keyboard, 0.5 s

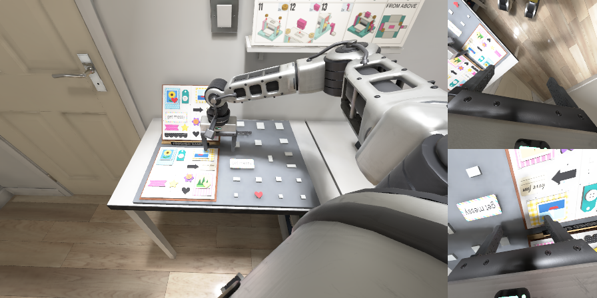R -16 438 430, 0 100 0, -100 0 3, 87. L -290 63 142, 0 100 0, -82 0 -57, 110. Base. Head -35 46. Camera 1292, 0 72 69, 100 0 0

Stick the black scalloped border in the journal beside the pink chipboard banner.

R> d79 f1 w55 z16
